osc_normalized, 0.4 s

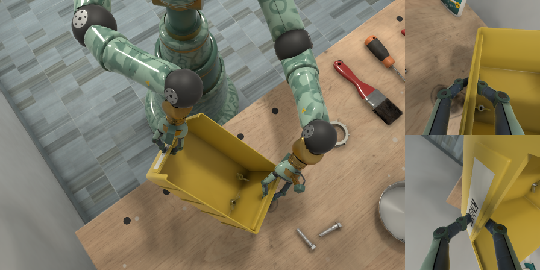R 508 66 1076, 42 -20 -89, 11 98 -16, 0, tips 0 -4 94, 0 3 96. L 561 286 1005, 65 -44 -62, -19 -88 44, 0, tips 0 3 95, 0 -4 97. Camera 688 177 1775, -30 -6 -95, -14 99 -2

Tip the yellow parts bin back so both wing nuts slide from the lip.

[-0.021, 0.021, -0.040, 0.039, -0.018, 0.000, 1.00, 0.000, 0.000, 0.000, 0.000, 0.000, 0.000, -0.018, 0.034, 0.008, 0.044, -0.019, 0.000, 1.00, 0.000, 0.000, 0.000, 0.000, 0.000, 0.000]
